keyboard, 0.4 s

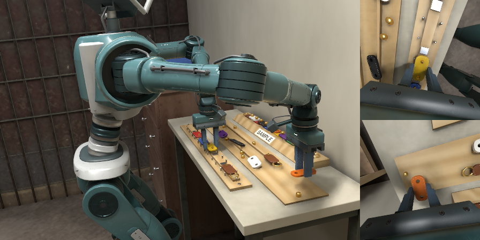R 305 420 804, 1 100 -1, -20 1 98, 31. L 74 444 1100, 0 100 -1, -97 0 -23, 31. Base. Camera 1283, -3 29 96, 100 9 0

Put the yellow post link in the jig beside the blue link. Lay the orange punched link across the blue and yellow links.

R> x31 L> d1 f8 x29
